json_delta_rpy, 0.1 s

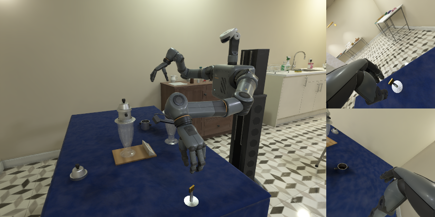R 519 -219 1050, 0 0 -100, 100 0 0, 96, tips 17 -13 122, 29 106 124, 6 107 125, -18 107 121. L 571 660 870, -3 6 -100, 28 -96 -6, 27, tips 17 -25 123, 26 -69 125, 6 -69 124, -13 -41 67. Base. Camera 758 1176 1232, -18 -94 -28, -98 19 -1

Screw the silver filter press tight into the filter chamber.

{"left": {"position": {"x": -0.3, "y": 9.0, "z": -5.1}, "rotation": {"roll": 0.1, "pitch": 0.0, "yaw": 1.0}, "grip": 0.32}}
